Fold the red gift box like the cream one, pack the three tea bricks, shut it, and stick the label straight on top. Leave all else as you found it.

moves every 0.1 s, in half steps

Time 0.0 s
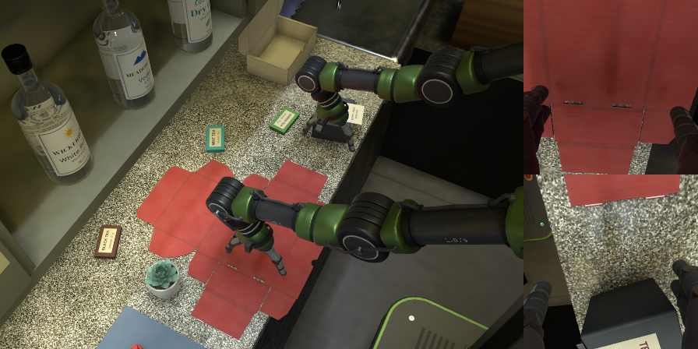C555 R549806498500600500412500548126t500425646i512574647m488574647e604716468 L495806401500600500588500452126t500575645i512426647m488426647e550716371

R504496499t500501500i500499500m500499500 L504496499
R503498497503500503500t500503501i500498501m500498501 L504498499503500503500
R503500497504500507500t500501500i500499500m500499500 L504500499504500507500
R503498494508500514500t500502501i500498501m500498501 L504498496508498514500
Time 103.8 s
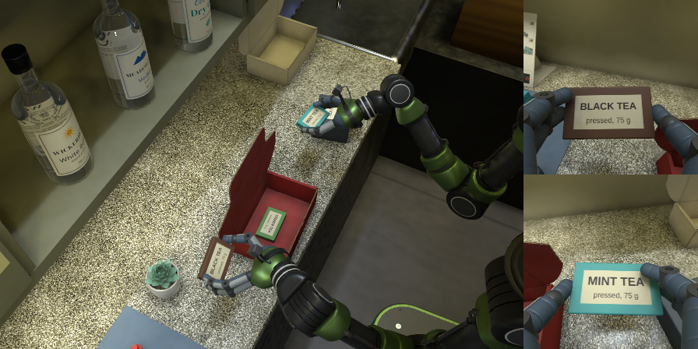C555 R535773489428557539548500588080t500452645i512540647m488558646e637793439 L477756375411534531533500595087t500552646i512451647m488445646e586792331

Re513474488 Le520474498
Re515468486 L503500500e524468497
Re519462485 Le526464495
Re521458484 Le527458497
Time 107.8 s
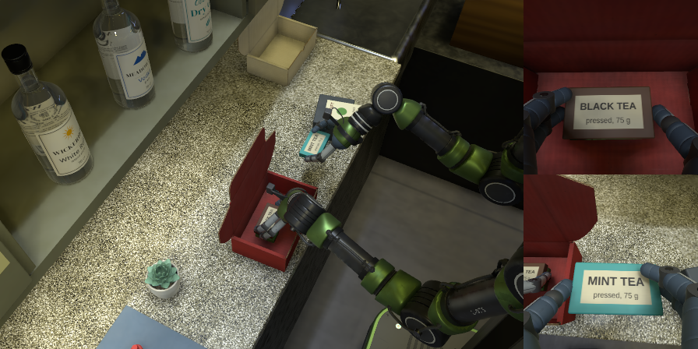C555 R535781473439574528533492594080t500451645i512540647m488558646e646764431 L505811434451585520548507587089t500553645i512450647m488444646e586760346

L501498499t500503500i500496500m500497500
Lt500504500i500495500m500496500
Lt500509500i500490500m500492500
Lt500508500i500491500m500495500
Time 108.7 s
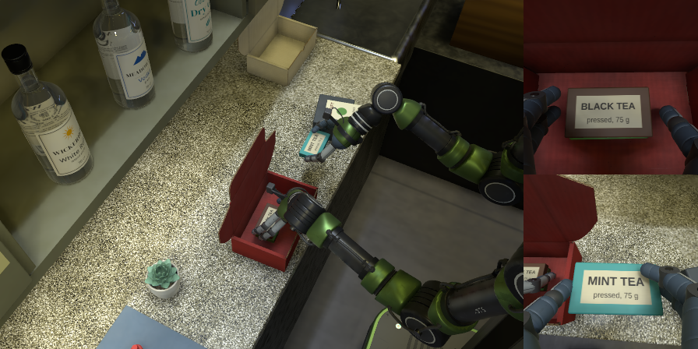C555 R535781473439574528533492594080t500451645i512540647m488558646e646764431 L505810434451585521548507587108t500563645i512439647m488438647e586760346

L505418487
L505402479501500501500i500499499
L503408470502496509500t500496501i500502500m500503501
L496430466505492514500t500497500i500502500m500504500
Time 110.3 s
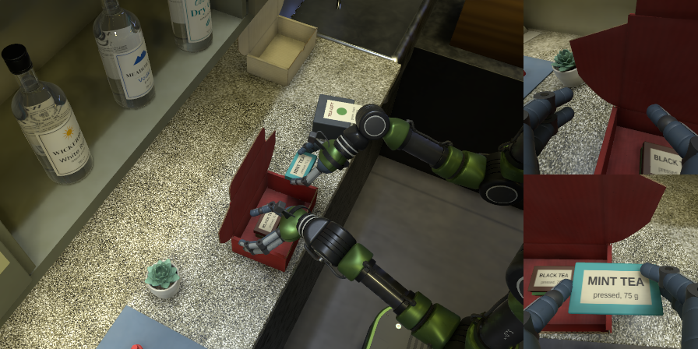C555 R524784454439574529534492594080t500451645i512540647m488558646e644763431 L492785409413546516523509597078t500548645i512452647m488453646e604764329

R442514401 L469488455503540497500t500494500i500505500m500505500
R440518408 L469486458504542496500i500505500m500505500
R435534424 L468486459503542494500t500495500i500505500m500505500
R434554443 L468488459503542494500t500495500i500505500m500505500
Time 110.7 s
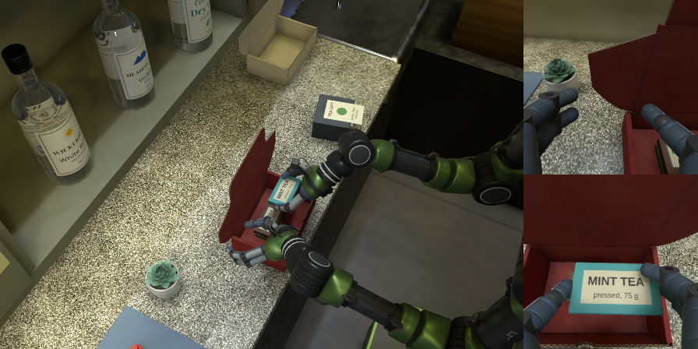C555 R512788437439574529534492594080t500451645i512540647m488558646e636763431 L486783402421548538546506588068t500542645i512457646m488458646e601764330

R450576467 L466488458502544496500t500495500i500505500m500505500
R470590485 L466488458502544496500t500495500i500505500m500505500
R489582494 L468488456500542494500t500496500i500505500m500505500
R499560499t500507500m500486501 L469488458502542493500t500495500i500505500m500505500
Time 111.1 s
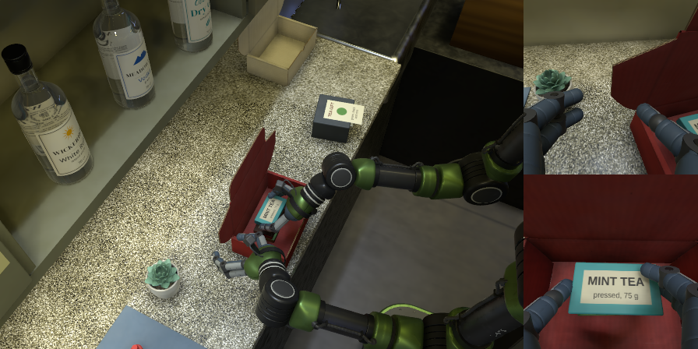C555 R505803433439574528534492594080t500451645i512540647m488558646e631762430 L480781394436549559569503573056t500537646i512463647m488464646e589762332

R503532500t500502500m500495501 L469490458502542493500t500496500i500505500m500505500
Rt500499500i500501500m500501500 L469490460502540493500t500499500i500501500m500501500
R503502500t500498500i500503500m500502500 L480492472502528496500t500496500i500503500m500503500
Rt500497500i500504500m500503500 Lt500499500m500502500
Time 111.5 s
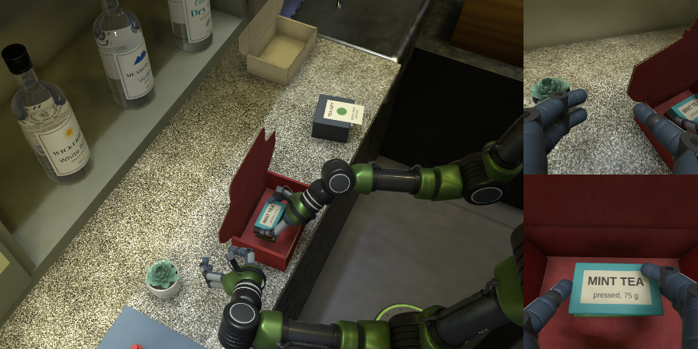C555 R505807433439574528533492594083t500450645i512540646m488559646e631762430 L475780388452550572583499556050t500534646i512466647m488467646e573758331

Rt500496500i500505500m500504500 Lt500496499i500503499m500503499
R504492502t500489500i500519500m500510500 Lt500501500i500502500m500501500
R506472503t500489500i500519500 L504498502t500501500i500501500
R507446505m500503500
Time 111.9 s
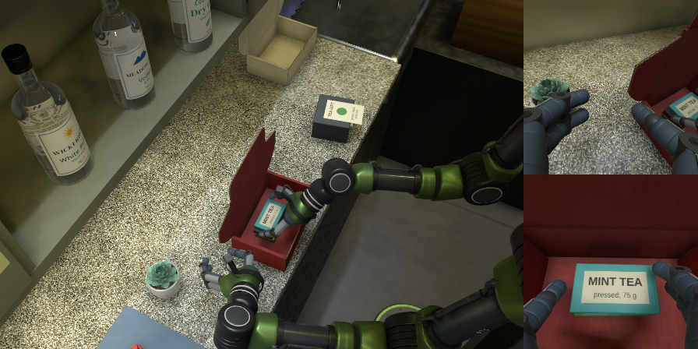C555 R505806433439574528533492594100t500442645i512553647m488567646e632762430 L475780387455550574585499553045t500531645i512469646m488469646e572758331

R515420511m500497500
R525408521t500502500i500499500m500494501
R529424544501504504500m500493501
R527450565501506510500t500505500i500495500m500494500
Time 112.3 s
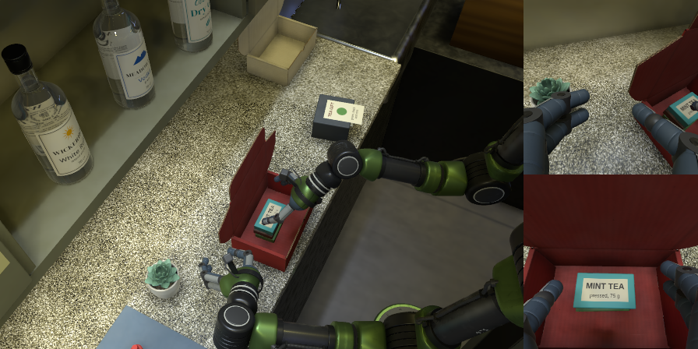C555 R508791437439574528534492594106t500439645i512560647m488564647e634762431 L475780387455550574585499553046t500532645i512469646m488469646e572758331

R524470579504506513500m500495500
R520478584505506514500t500505500i500495500m500495500
R520482584505508514500i500496500m500495500
R519484583505508514500t500506500i500495500m500495500
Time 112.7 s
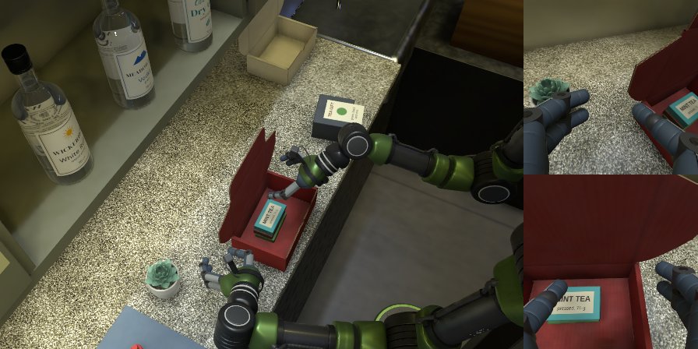C555 R512787451434568532538493592095t500444645i512555647m488557647e639763432 L475780387455550573585499553046t500532645i512469646m488469646e572758331

R519484577504508513500i500496500m500495500
R518486573504506513500t500506500i500495500m500495500
R517486566502500511500i500495500m500495500
R517486560502492511500t500505500i500495500m500495500
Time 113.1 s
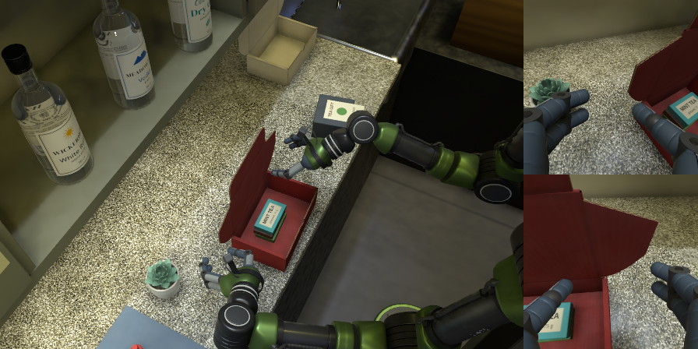C555 R514784465430562536541495591083t500450645i512550647m488551646e641763432 L475780387455550573585499553046t500532645i512469646m488469646e572758331

R515488554500482508500i500496500m500495500
R512490549498476507500i500499500m500498500
R511492542498472507500t500507500i500496500m500495500
R511492536498470507500t500506500i500495500m500495500
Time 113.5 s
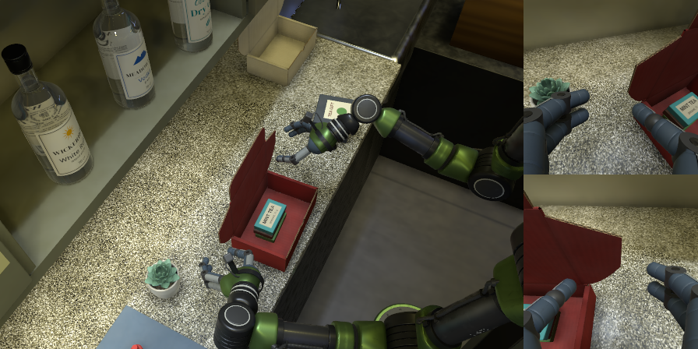C555 R516782474423558525529497596075t500455645i512546647m488547646e639763435 L475780387455550573585499553046t500532645i512469646m488469646e572758331

R510494532500470506500i500495500m500495500
R507492529498472504500i500495500m500495500
R506494519498480504500t500504500i500498500m500497500
Rt500508500i500495500m500495500 L501498499
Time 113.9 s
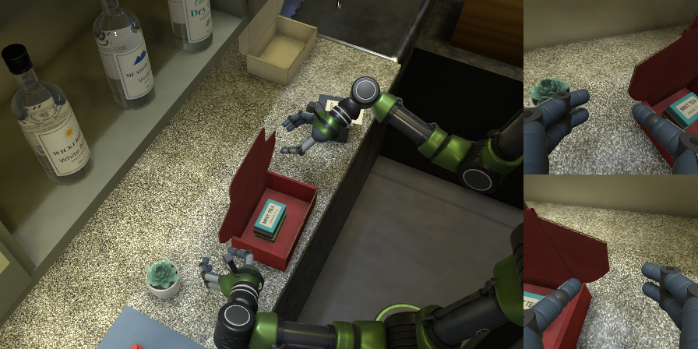C555 R517781479417555511512499599064t500459645i512541647m488541646e635762440 L475780387455550573585499553046t500532645i512469646m488469646e572758331

Rt500500501i500499500m500498500
Rt500497500
Rt500496500
hold
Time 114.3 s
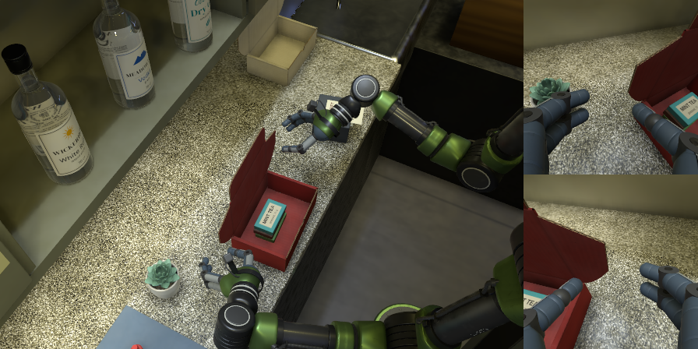C555 R517781479417555510511499599062t500460646i512539647m488539646e635762440 L475780387455550573585499553046t500532645i512469646m488469646e572758331

hold
L503498500
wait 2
R504498510499490501500t500502500i500499500m500499500
R506496521498478504500t500505500i500496500m500496500 L503498500
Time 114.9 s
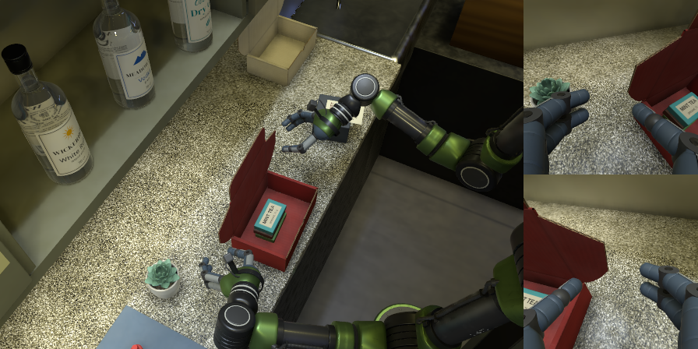C555 R517781480417555507508499600062t500460645i512539647m488539646e634762440 L475779387455550573585499553046t500532645i512469646m488469646e572758331

R509494530498470504500i500495500m500495500
R507494531500470506500t500505500i500495500m500495500
R509494530497470506500t500505500i500495500m500495500
R509494527497472506500t500502500i500499500m500499500
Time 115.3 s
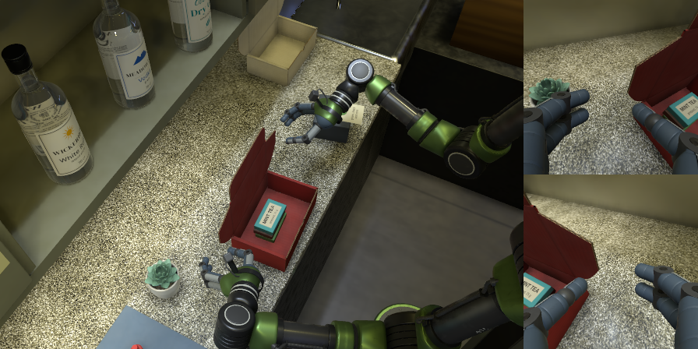C555 R518780485415552490489501599050t500467645i512533647m488533646e628760448 L475780387455550573585499553046t500532645i512469646m488469646e572758331

R506494519498480504500t500505499i500496499m500496499
Rt500502500i500499500m500499500
Rt500506499i500496500m500496500
Rt500499501i500499501m500499501
hold
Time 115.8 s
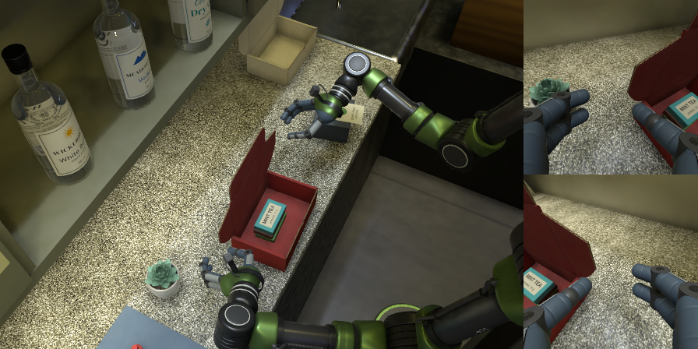C555 R519780487415550484482501598043t500471645i512531647m488530646e625758452 L475779387455550573585499553046t500532645i512469646m488469646e572758331

hold
Rt500499500
R504498499
hold
hold
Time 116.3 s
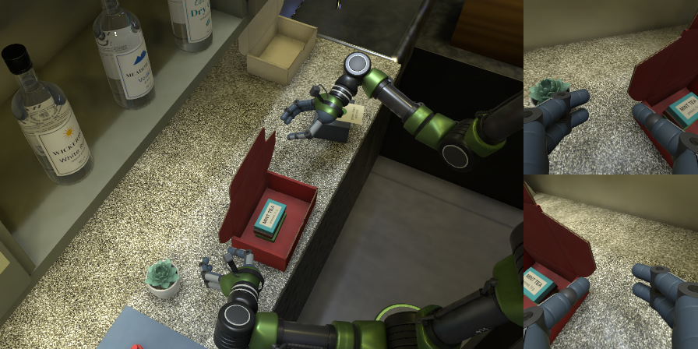C555 R519780487415551485483501598045t500468646i512531647m488531647e625758452 L475780387455550573585499553046t500532645i512469646m488469646e572758331

hold
R471500483t500501500i500499500m500499500 L496500534
R445500469t500505499i500495499m500496499 L490500566t500495499i500503499m500504499
R440500455t500504500i500496500m500496500 L497500579t500497500i500503500m500503500
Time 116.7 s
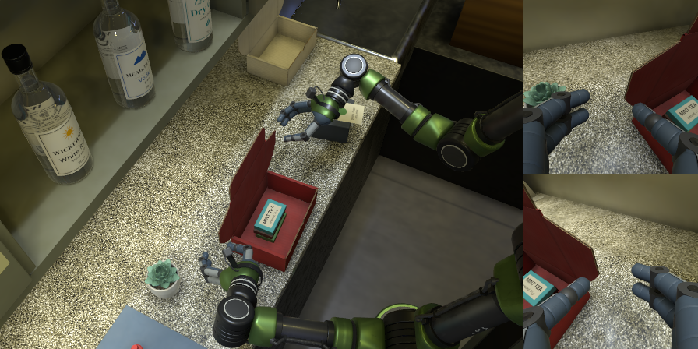C555 R516780485415551485483501598045t500469646i512531647m488530647e623757452 L475779390455550574585499553046t500532645i512469646m488469646e570757332

R457500450t500505499i500495499m500496499 L511500568t500496500i500504500m500504500
R478498455t500511497i500491498m500491498 L519498548t500496501i500504501m500504501
R490496466500500500500t500501500i500499500m500499500 L520496531500500500500t500496500i500504500m500504500
Rt500507498i500494499m500494499 L512496516t500499500i500501500m500501500
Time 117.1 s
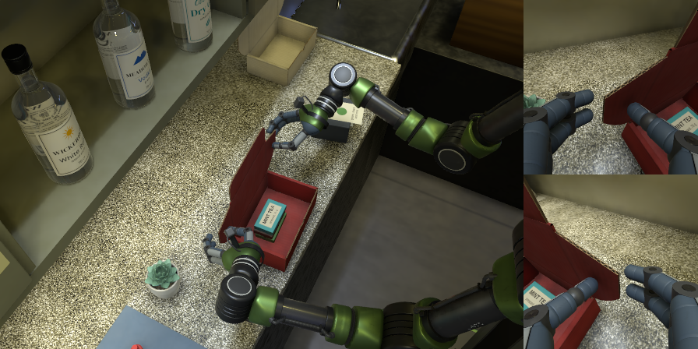C555 R508780476415551485483501598028t500478644i512523646m488523645e622757450 L476780403455551573585499553035t500526646i512474646m488474647e571758335

R499498493t500498502i500500501m500500501 L507498507t500493498i500506499m500506499
Rt500504500i500496500m500497500 Lt500498500i500502500m500502500
Rt500509497i500493498m500493498 Lt500495499i500503499m500504499
Rt500517494i500487496m500487496 Lt500490497i500508498m500508498
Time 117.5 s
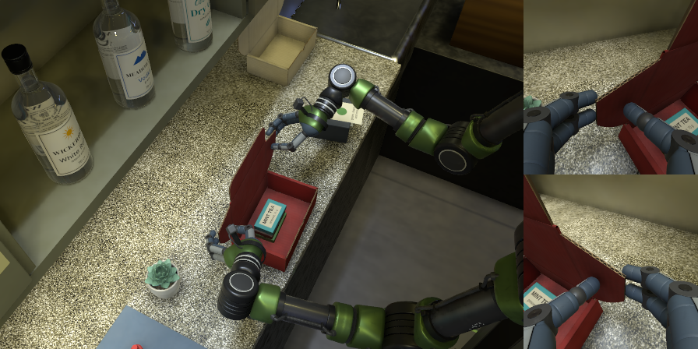C555 R508780476415551485483501598021t500481644i512519646m488521646e621757450 L476780404455551573585499553028t500522645i512477646m488478646e571758336

R503498497t500515494i500488496m500487496 Lt500483494i500513496m500514496
Rt500505499i500497500m500493499 Lt500483493i500514496m500515495
Rt500500502m500495500 Lt500489496m500512496
Rt500502500i500499500m500493498 Lt500491497i500506499m500513496
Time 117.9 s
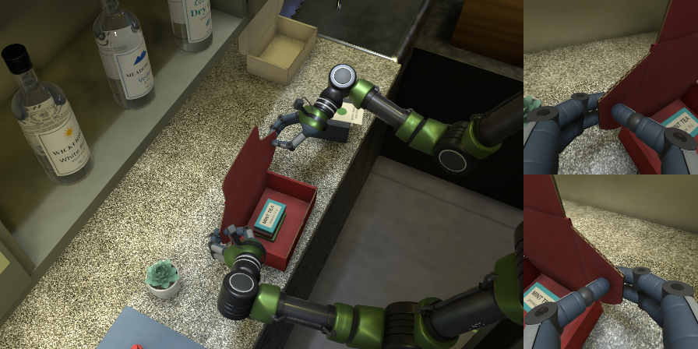C555 R508780475415551484482501598007t500490641i512511644m488517645e622757450 L476780404455551573585499553005t500509640i512490642m488484645e571758335

Rt500500501i500500501m500495499 Lt500493498i500505499m500513496
R503498494500502500500t500501500 L504500502499496499500t500491497i500506498m500514495
R506498492500506497500t500504499i500498500m500493498 L510498499499494499500t500490496i500507498m500515495
R512498486500510497500t500506497i500496498m500491497 L517500501496490498500i500507498
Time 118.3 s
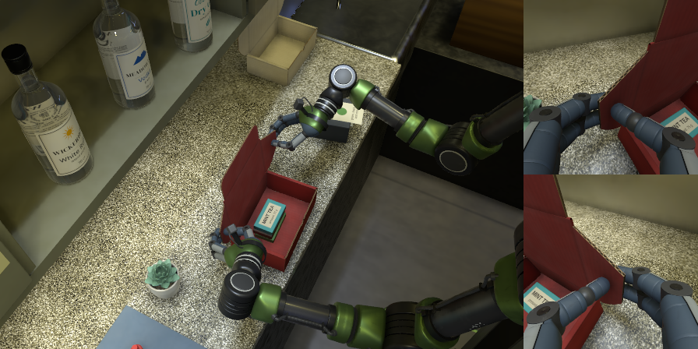C555 R508780475415551486484501599006t500491642i512511644m488516646e622758449 L477779404454551573584499554003t500509641i512491643m488486645e572758335

R516498482502512496500t500507496i500494497m500489496 L521500499496486498500t500489496
R518500481502516496500t500508496i500494497m500487495 L525500501496482498500i500507497m500514495
R518500478500518494500i500494497 L530500503496480498500i500508497m500515495
R518500475502522496500t500509496i500492497m500486495 L531500504496478498500t500490496
